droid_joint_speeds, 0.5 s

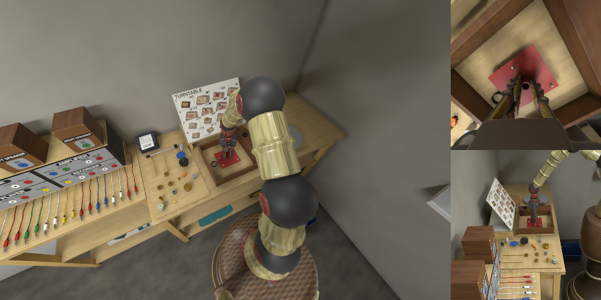R joints 10 18 35 92 0 34 20, 568 -90 61, -1 0 -100, -50 -86 0, 22. Torso joints 277. Base. Camera 46 161 899, 54 -24 -80, -41 -91 0

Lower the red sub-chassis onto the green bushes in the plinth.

[0.00, 0.01, 0.00, 0.00, 0.00, 0.00, 0.02, 0.70, 0.000, 0.000, 0.000, 0.000]
